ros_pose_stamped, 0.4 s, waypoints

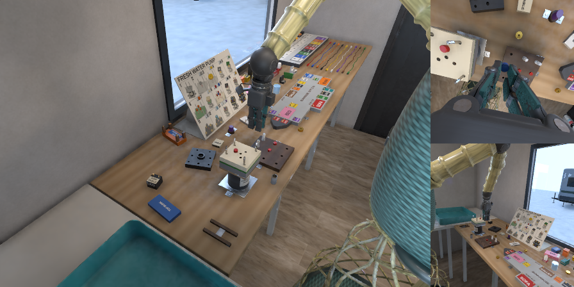R 591 -36 193, 0 0 -100, 9 -100 0, 15. Base. Camera 194 676 744, 50 -60 -63, -77 -64 0
pose: {position: {x: 0.5913, y: -0.0361, z: 0.1934}, orientation: {x: -0.999, y: -0.046, z: -0.002, w: 0.000}}
gripper: {position: 0.0153}
base: {forward: 0.0000, left: 0.0000, turn_left: 0.000}

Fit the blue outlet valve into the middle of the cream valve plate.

pose: {position: {x: 0.5642, y: 0.0570, z: 0.2300}, orientation: {x: -0.999, y: -0.046, z: 0.001, w: 0.000}}
gripper: {position: 0.0086}
base: {forward: -0.0001, left: 0.0000, turn_left: 0.000}
